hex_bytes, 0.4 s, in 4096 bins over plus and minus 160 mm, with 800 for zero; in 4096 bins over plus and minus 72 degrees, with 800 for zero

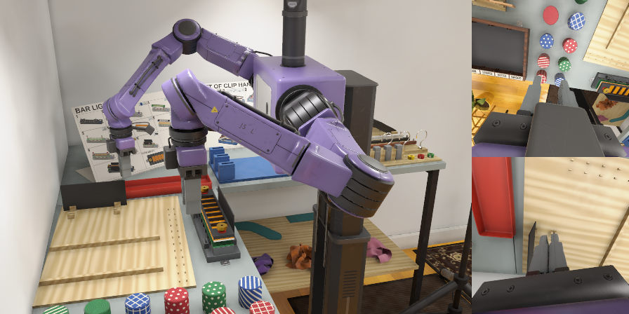R -350 581 1391, 1 100 0, 51 -1 -86, 6. L -88 407 826, 0 100 0, -24 0 97, 32. Base. Camera 1540, 0 36 93, 100 1 0

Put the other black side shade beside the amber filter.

5CE5F683D7FB7F4988EA6800800800800800800A91800800800
